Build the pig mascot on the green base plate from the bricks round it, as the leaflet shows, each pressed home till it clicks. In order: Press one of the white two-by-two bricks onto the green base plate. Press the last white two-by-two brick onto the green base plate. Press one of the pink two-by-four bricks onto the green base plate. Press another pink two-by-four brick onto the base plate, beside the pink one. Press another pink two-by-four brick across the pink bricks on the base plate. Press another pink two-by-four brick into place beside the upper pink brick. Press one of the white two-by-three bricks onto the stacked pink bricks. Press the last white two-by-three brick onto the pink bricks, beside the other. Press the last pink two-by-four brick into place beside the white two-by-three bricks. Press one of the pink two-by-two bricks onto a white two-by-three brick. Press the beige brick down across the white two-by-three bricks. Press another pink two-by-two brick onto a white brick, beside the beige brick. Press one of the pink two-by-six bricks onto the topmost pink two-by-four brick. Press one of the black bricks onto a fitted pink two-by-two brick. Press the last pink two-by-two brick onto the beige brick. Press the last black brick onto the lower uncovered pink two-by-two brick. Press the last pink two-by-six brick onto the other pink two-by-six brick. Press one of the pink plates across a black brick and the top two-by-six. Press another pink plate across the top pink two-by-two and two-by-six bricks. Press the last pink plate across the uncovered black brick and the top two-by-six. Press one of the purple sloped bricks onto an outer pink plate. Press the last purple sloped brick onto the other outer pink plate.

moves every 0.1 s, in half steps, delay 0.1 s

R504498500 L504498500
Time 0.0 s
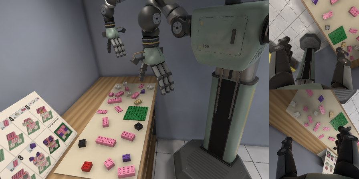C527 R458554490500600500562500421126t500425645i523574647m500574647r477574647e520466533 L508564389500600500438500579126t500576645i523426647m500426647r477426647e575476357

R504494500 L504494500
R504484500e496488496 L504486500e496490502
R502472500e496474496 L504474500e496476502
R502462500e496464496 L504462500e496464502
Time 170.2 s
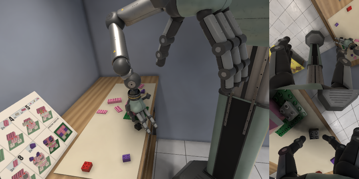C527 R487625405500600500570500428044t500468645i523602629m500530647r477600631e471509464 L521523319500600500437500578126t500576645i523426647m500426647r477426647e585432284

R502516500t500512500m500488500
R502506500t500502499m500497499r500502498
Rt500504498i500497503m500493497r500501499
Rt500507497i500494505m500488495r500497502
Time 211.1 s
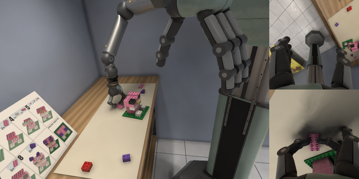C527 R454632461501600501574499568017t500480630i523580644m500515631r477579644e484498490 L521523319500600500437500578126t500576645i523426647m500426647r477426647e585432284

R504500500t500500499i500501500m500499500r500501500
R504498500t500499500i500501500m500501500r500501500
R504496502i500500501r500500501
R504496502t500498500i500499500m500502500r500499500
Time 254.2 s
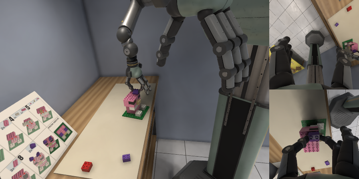C527 R487601449501600500592499462024t500478644i523578645m500520646r477578645e503486507 L521523319500600500437500578126t500576645i523426647m500426647r477426647e585431284

R504520502
hold
hold
R504508502
R504498502
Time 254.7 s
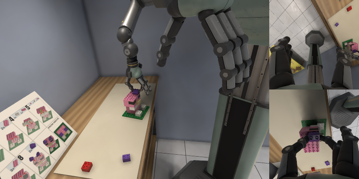C527 R487601449500600500592500462024t500478644i523578645m500520645r477578645e503486507 L521523319500600500437500578126t500576645i523426647m500426647r477426647e585431284

R504494502
R504490502
R504490500
hold
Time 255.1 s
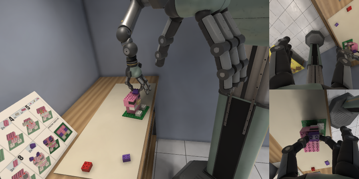C527 R487600449501600500592499462024t500478644i523578645m500520646r477578645e504486508 L520523319500600500437500578126t500576645i523426647m500426647r477426647e585431284

R504496498
hold
hold
hold
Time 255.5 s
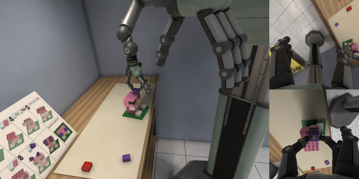C527 R487599449501600500592499462024t500478644i523578645m500520646r477578645e504486508 L521523319500600500437500578126t500576645i523426647m500426647r477426647e585431284

hold
hold
hold
R504500500
R504502502500500498500
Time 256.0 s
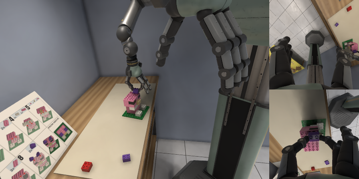C527 R487599449501600500592499462024t500478644i523578645m500520646r477578645e504486508 L521523319500600500437500578126t500576645i523426647m500426647r477426647e585431284

R504504502
R502504500
R502504500
R504506500
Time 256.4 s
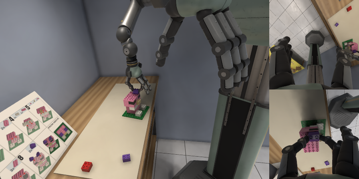C527 R487600449502600500592498462024t500478644i523578645m500520646r477578645e503486507 L521523319500600500437500578126t500576645i523426647m500426647r477426647e585431284

R504508500
R504510500
R504514500
R502516500
